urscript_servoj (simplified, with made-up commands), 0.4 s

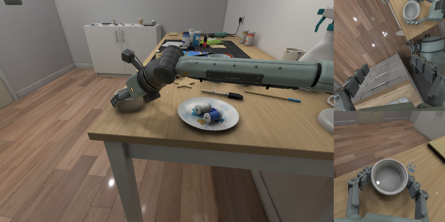R joints 97 -4 -94 87 -110 40 36, 513 347 23, 29 72 -62, 93 -37 0, 83. L joints 15 139 -5 85 138 -106 -7, 348 498 277, 0 0 -100, 0 -100 0, 116. Torso joints 177. Camera 149 38 277, 76 35 -55, 42 -91 0
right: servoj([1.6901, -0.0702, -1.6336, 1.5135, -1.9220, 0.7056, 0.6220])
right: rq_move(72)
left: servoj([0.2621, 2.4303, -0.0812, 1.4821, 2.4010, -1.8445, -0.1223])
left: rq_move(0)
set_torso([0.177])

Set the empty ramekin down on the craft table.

right: servoj([1.6910, -0.0706, -1.6341, 1.5138, -1.9229, 0.7066, 0.6223])
right: rq_move(0)
